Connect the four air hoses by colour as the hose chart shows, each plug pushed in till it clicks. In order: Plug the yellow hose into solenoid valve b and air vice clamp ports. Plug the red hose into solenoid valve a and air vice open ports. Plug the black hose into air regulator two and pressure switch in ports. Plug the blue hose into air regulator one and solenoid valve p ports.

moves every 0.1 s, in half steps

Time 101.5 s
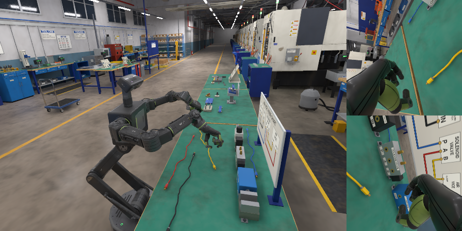C521 R550654500505585447600500510014t517526607i517567608m506543575r490540566l479539560e465625475 L540655646496587550400499494014t517474607i517433608m506457574r490460566l479461560e491628690

B499529488
B499520492
B499511496
hold
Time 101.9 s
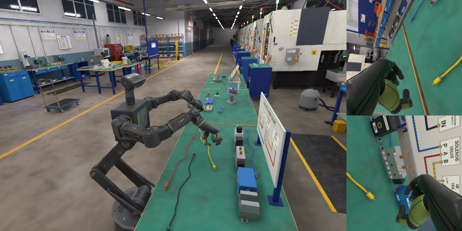C521 R550654506504585447600500507014t517526607i517567608m506543575r490540566l479539560e463625483 L543655652497587550400499496014t517474607i517433608m506457574r490460566l479461560e495628697

hold
hold
hold
hold
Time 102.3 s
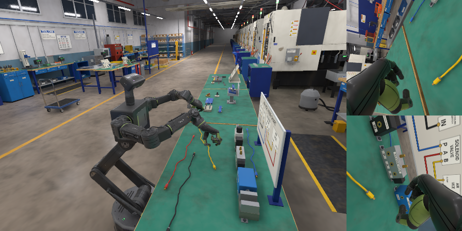C521 R550654505504585447600500507014t517526607i517567608m506543575r490540566l479539560e463625484 L543654651497587550400499496014t517474607i517433608m506457574r490460566l479461560e495628697

hold
hold
hold
R498516498 L498516498e497500505
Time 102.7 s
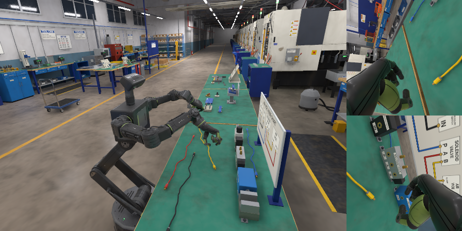C521 R550654505504585447600500507014t517526607i517567608m506543575r490540566l479539560e463625484 L543654652497587550400499496014t517474607i517433608m506457574r490460566l479461560e495628697

R500538500 L500538498e496500503
R500562502 L502560498e497512505
R500576502e500520498 L502574498e497524505
R502580502502502500500e502538502 L502582498500502500500e500516502
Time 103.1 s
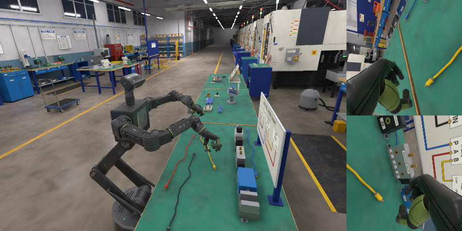C521 R550667506504585447600500507014t517526607i517567608m506543575r490540566l479539560e463629483 L543667651497586550400499496014t517474607i517433608m506457574r490460566l479461560e494631698

R502580502e503550504 L502582498e498530500
R500580502e503544506 L502578498
R500570502e501532504 L502572498
R498554502e501526504 L500556498500502498500
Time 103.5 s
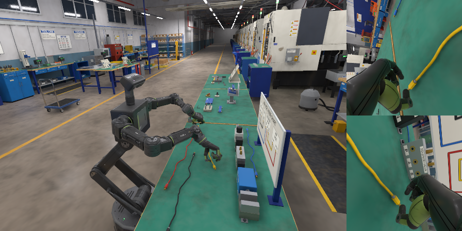C521 R551684506503585448600500506014t517526607i517567608m506543575r490540566l479539560e464639484 L544685651497586550400499497014t517474607i517433608m506457574r490460566l479461560e494637698

R498538500 L498538498
R498524498 L498522500
R498516498 L498514500
L498506498
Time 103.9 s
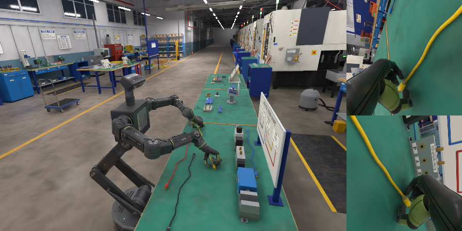C521 R551691506503585448600500506014t517526607i517567608m506543575r490540566l479539560e464642484 L544692651498587550400499498014t517474607i517433608m506457574r490460566l479461560e494640698

R498500500
hold
L498498500
hold
R498502498 L498502500
R498506498 L498504500
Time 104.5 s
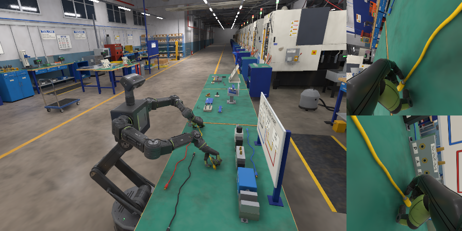C521 R551691506503585448600500506014t517526607i517567607m506543575r490540566l479539560e464642485 L544692651499587550400500498014t517474607i517433607m506457574r490460566l479461560e494640698

L498504500
Ri500501501
Rt501500500
Lt501500500
Rt501505500i500496501 Lt501495500i500504501
R497504496 L498502502
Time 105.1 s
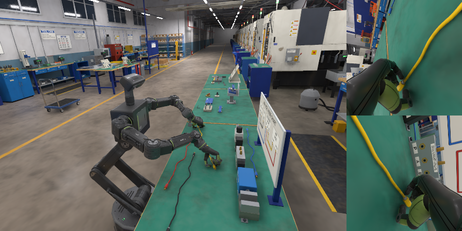C521 R551691506504585448600499506013t517527606i517567607m506543575r490540566l479539560e464642485 L544692651499587550400500498013t517473606i517433607m506457574r490460566l479461560e494640698

R497502494i501495500 L497500505i501505500
Rt500502500i501495500 Li500505500
Ri501495500 L496500503t500499500i500504500
Rt500501500 Lt500499500i500504501
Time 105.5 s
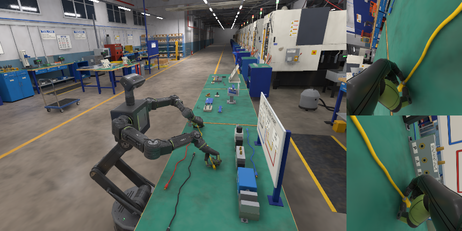C521 R552691506504585448600500506006t517532606i518561607m506543575r490540566l479539560e464642484 L545692652499587550400500498006t518468606i518439607m506457574r490460566l479461560e493640698

Rt500502500i500496501 Lt500498500i500504500
Rt500503500i499500501 Lt500497500i500502500
Rt500501499i500498499m500500499l500500499 Lt500499499i500502499l500500499
Rt501506496i501494496m500500497r500500498l500500497 Lt501494497i501506497m500500498r500499498l500500497
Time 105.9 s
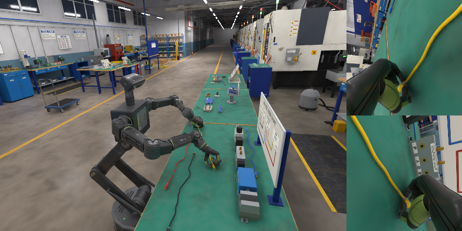C521 R551691506504585448600500506004t517533606i518560608m506543575r490540566l479539560e464642484 L545692652499587550400500498004t517467606i518440608m506457574r490460566l479461560e493640698

Rt501510494i502489494r500500497l501500497 Lt501489494i502511494m500500497r500500497l501500497
Rt501511495m500500497r500500497 Lt501488494i502511494m500500497r500500497
Rt501512495i502488495m500500497r500500497l501501497 Li502512494m500500497r500500497l501499497
R498496498i502488494m500500497r500500497 L496494499m500500497r500500497
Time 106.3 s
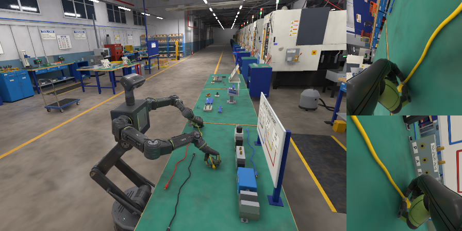C521 R551691506504585448600500506002t518534606i518559607m506544571r490540562l479539556e464642484 L545692652499587550400500498002t518466605i518441607m506457571r490460562l479461556e493640699

R495488497m500500497r500500497l500500498 L498488498m500500497r500500497l500500498
R493472495t501510495i502489494m500500497r500500497l500500498 L501472496500502500500t501490495i502511494m500500497r500500497l500500498
R491456496t500506497i501493496m500500497l500500498 L503456493500504500500t501494498i502507497m500500497l500500498
R484440493500502500500t500505498i501494497m500500497r500501497l500501498 L506438487500508500500t500496498i501506497m500500497r500499497l500499498
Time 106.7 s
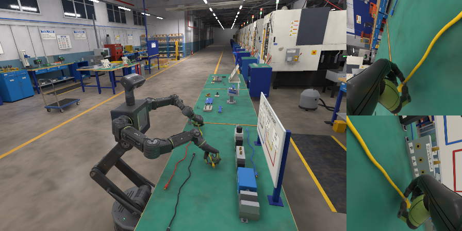C521 R550686505503585448600500506002t518534606i518559608m506544567r491540559l479540553e463640483 L545687651499587550400499499002t518466606i518441608m506457567r491460559l479460553e493638699

R478430490m500500497l500501498 L510426478500512500500m500500497l500499498
R469426485500502500500e485462483 L515422469502516500500m500499498r499499498
R462428483500504500500m500501498r499501499l500501499 L519424462502520500500m500499498r499499499l500499499
R458434479502504500500 L524432455500524498500
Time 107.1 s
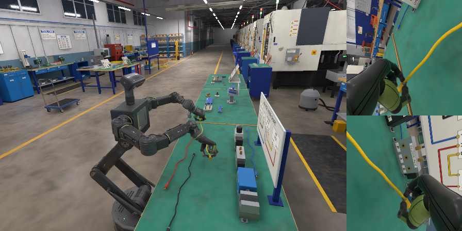C521 R544671502502585448600500504003t517534606i518559608m506544564r490541557l478541551e459633479 L549671645505586550401499511003t518466606i518441608m506456564r490459556l478459551e496632696

R451448479502504500500t501507497i502492496m500501499r499502499 L526444452500528498500
R447456477500504500500t501508496i502491495 L529452450502532500500m500499500r500498499
R447462477500504502500t501510495i502490494 L531460447502534500500t501495498
R451468479500504502500t501511495i502489494 L527468450500530498500t501493497i502508496
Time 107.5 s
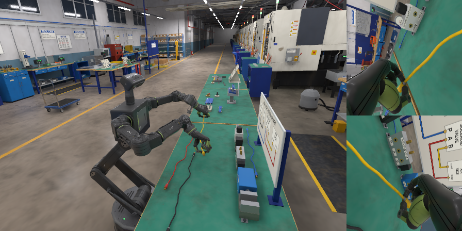C521 R533661498501586448600500501003t518534606i519558608m506545563r490543556l478542551e451629473 L556661634517586548406499534003t518466606i518441608m506455563r490457556l478458551e500629690

R458474481500504502500t501512494i502488493 L523472459500524498500t501492496i502509495
R471480487t501508497i501491495 L515480473500518498500t500493497i501508496
R482486493500502500500t501504499i499495497 L507488484500512498500t500495498i500505497m500500499e503490493
R489492498e493492497 L503494493
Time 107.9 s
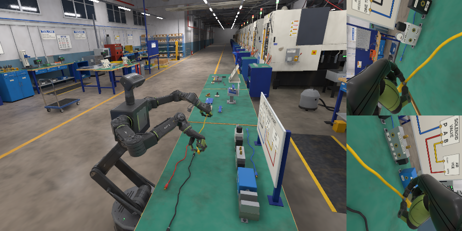C521 R527657494500586448600500499002t517534606i519558608m506545563r490543556l478542551e446628470 L561657627524586546412500547003t518466606i518441608m506455563r490457556l478458551e502627687

hold
hold
hold
hold
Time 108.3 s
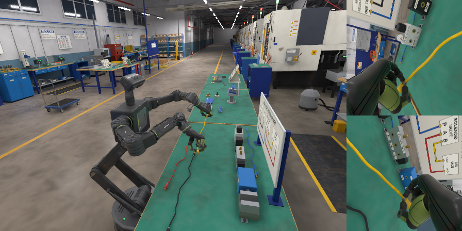C521 R526657494500586448600500499003t518534606i518558608m506545563r490543556l478542551e445627470 L561656626525586545412500548003t517466606i518441608m506455562r490457556l478458551e502627687

hold
R498498502 L496498503
hold
hold
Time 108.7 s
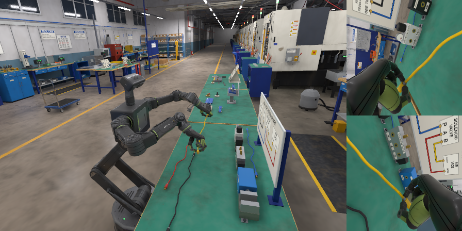C521 R526657495500586448600500499003t518534606i518558608m506545563r490543556l478542551e445627470 L561656627525586545412500547003t517466606i518441608m506455562r490457556l478458551e502627688

hold
hold
B501497500
R498498500 B505488500
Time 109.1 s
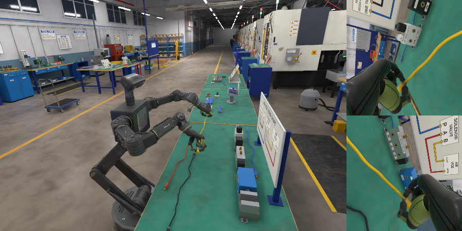C521 R526657494500585448600500499003t518534606i518558608m506545563r490543556l478542551e446627469 L561656627525586545412500547003t517466606i518441608m506455562r490457556l478458551e502627687

R498500498502500500500 B510476501
B514464501
B518455501
R499500492 B521448501
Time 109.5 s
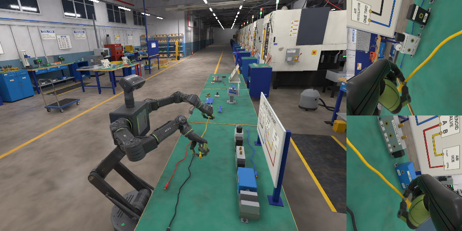C521 R529657479500586449600500499003t518534606i518558608m506545563r490543556l478542551e447627454 L563656611525586545412500547003t517466606i518441608m506455562r490457556l478458551e504627671

B522444501
B522444501
B522446501
B520451501
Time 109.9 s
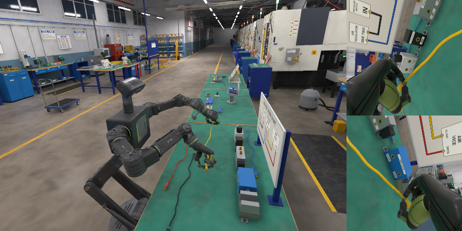C521 R532657456500586449600500500003t518534606i518558608m506545563r490543556l478542551e452627428 L566656588525586546412500547003t517466606i518441608m506455562r490457556l478458551e507627646

B516459501
B512469500
B507481500
hold
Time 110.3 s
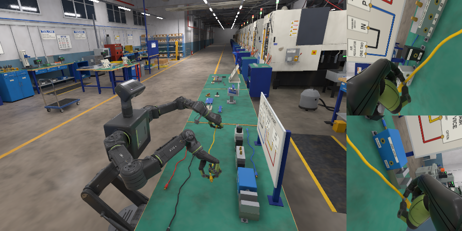C521 R535657437500586449600500500003t518534606i518558608m506545563r490543556l478542551e454627413 L568656569524585546412500547003t517466606i518441608m506455562r490457556l478458551e508627631

hold
hold
hold
hold
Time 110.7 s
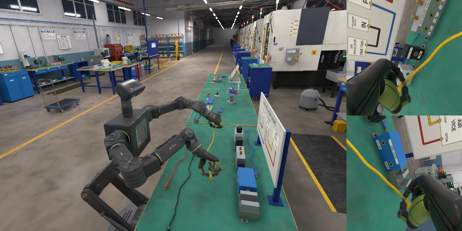C521 R535656439500586449600500500003t518534606i518558608m506545563r490543556l478542551e454627413 L568656571524586545412501547003t517466606i518441608m506455562r490457556l478458551e508627631

hold
hold
hold
hold
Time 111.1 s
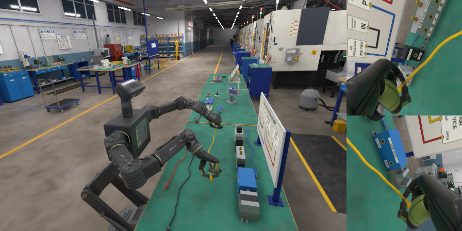C521 R535657438500586449600500500003t518534606i518558608m506545563r490543556l478542551e454627413 L568656570524586546412500547003t517466606i518441608m506455562r490457556l478458551e508627631

Rt499504498i501494496
hold
R498498502500498500500 L497498496500502500500
R499498506500494500500 L497498492500506500500
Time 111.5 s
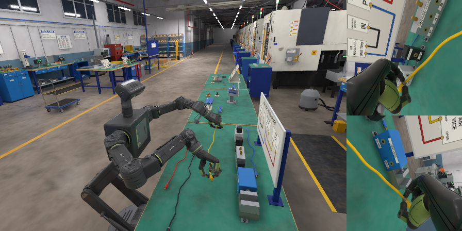C521 R535657438500586449600500500003t517534606i518558608m506545563r490543556l478542551e454627413 L568656570525586545412500547003t517466606i518441608m506455562r490457556l478458551e508627631

R500498510502488498500 L493498483498512498500
R501498516503480495500 L491498473496520499500
R502498524503474495500 L489498465496526499500
R505498528506468497500 L486498460493532497500t501496499i501506497
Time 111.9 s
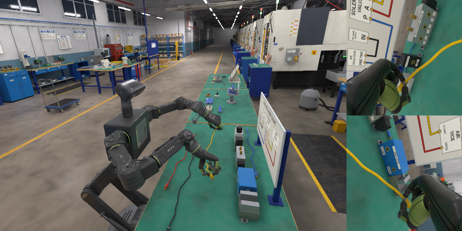C521 R535657441508586450599498512003t517534606i518558608m506545563r490543556l478542551e452628411 L567657565530586541418502557003t517466606i518441608m506455562r490457556l478458551e508628631

R505498529506466497500 L486500458493534497500
R505498529505466495500t501505498i502493495 L488500457494534499500t501495498i501507496
R505498528505466493500t501506498i502492495 L488500456494536499500t501495498i501506497
R505500529505466495500t500504498i501494496 L488500456493536497500
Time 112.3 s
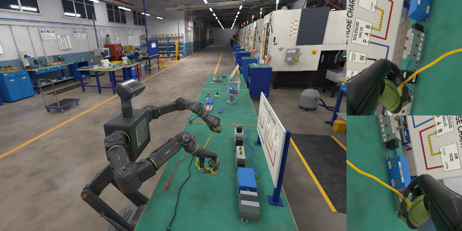C521 R538657448524588458592493540003t517534606i519558607m506545563r490543556l478542551e448630410 L565657554541587526438506578004t518467606i518442608m506455562r490457556l478458551e508630632

R505500529505464495500t501505498i501493496 L488498456491534498500t501493497i502507496m500500501
R505498529505464495500t500507497i501491495 L488500456492534499500t500494497i501506496
R505498528505466495500t501508497i502490494 L488500456494536499500t500493497i501507496e504504497
R505500528507466495500t501510496i502489493 L488500457493536497500t501492496i501509495e504502497
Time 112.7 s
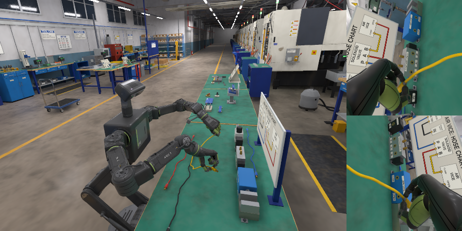C521 R540657455536588468579489560003t517534606i518558607m506545563r490543556l478542551e446632409 L563657544546588511458511590003t518467606i518442607m506455563r490457556l478458551e508631632

R505500528508464497500t501511495i502488492 L490500457493534497500t501491496
R505500529506464497500t501512495 L488502456494534499500t501489495i502511493
R507498529505466495500 L488500456494534499500t502488495i503512493
R507500529505466495500 L490500457493536497500
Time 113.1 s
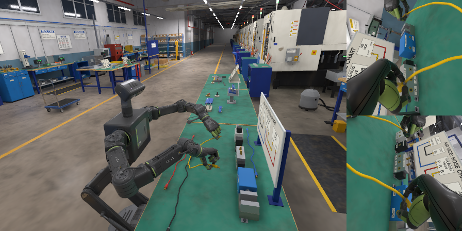C521 R542658462546587485558484580003t517534606i518558607m506545563r490543556l478542551e446634409 L560658532548587493486516598003t518466606i520442607m506455563r490457556l478458551e510633629

R507498529505466495500 L490498457491536498500t502488494i502513492
R507498529505466495500e516508507 L490500457492534499500
R507500527505466495500 L490500457494534499500
R509502527505466495500 L492502457493534497500
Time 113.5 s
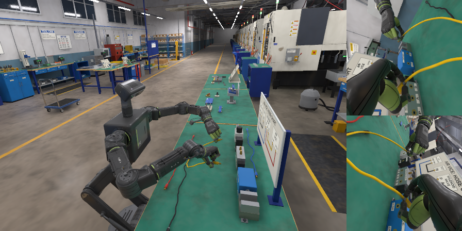C521 R545658469551586501535479591002t517534606i519558607m506545563r490543556l478542551e450636410 L558658522545586475513521597002t518466606i518442607m506455563r490457556l478458551e512636624

R511512524503470495500 L497512462493530497500
R515526517503476495500 L504526469496524499500
R520540509502484498500 L512540477498516498500
R525552502502492498500t501509496i502489493 L519554484498508498500
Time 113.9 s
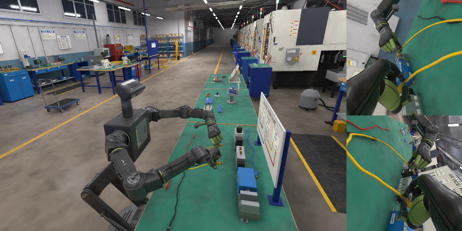C521 R549663473552584512517476596002t517534606i519558607m506545563r490543556l478542551e455642414 L560664514540584464531524592002t518466606i518442607m506455563r490457556l478458551e515642617

R524554498500496500500t501505498i502492495 L523556490e504526479
R522546496t500504499i501494496 L521546494500500500500t501489496i502511494
R516532497 L518532497t501494498i502507496m500500499
R510520498 L510518498t500495499i501506497
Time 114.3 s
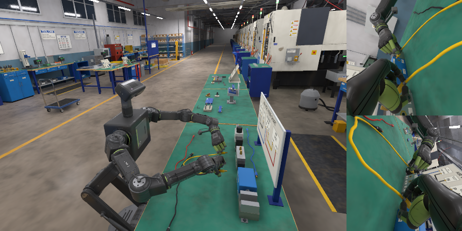C521 R554674472552584514515475596003t517533607i518558607m506545563r490543556l478542551e458648417 L565675512540584464532524592003t518466606i518442608m506455563r490457556l478458551e515647613

R506506499 L504506499t501495498
R500500500 Lt501494498
hold
hold
